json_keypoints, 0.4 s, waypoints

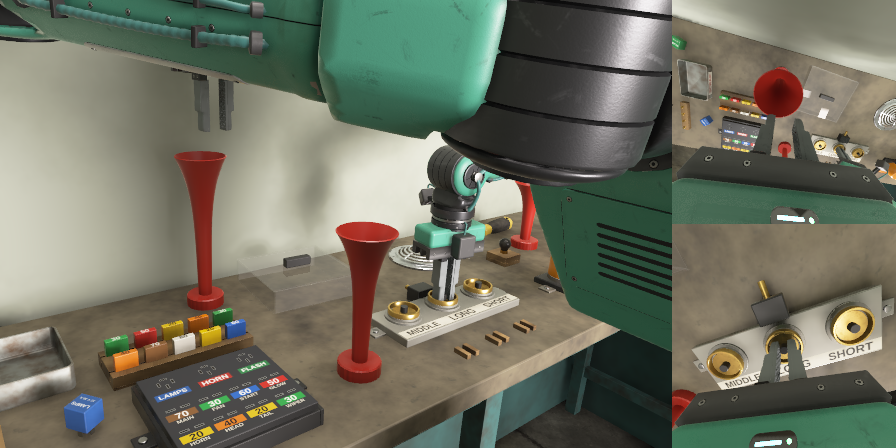R 472 -120 36, 0 0 -100, -12 -99 0, 11. L 675 193 304, 1 0 -100, 11 -99 0, 25. Base. Camera -103 508 412, 78 -55 -30, -56 -83 4
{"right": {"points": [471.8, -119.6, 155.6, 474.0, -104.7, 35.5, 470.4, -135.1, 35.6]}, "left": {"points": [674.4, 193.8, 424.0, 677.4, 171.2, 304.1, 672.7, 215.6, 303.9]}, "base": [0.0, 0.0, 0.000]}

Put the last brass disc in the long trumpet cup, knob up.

{"right": {"points": [471.6, -121.5, 157.8, 475.1, -98.3, 37.9, 469.7, -143.6, 37.6]}, "left": {"points": [674.3, 193.7, 424.1, 677.3, 171.2, 304.1, 672.6, 215.6, 304.0]}, "base": [-0.1, 0.1, 0.000]}
